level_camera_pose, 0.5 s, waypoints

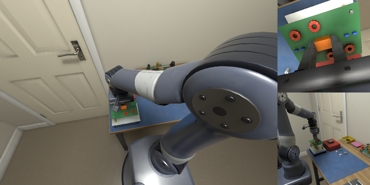R -80 507 287, 0 100 0, -98 1 -18, 29. Base. Camera 624, 0 80 60, 100 0 0
R480627322500600500402501482029 B500500500

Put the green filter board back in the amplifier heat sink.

R480630322500600500402501482021
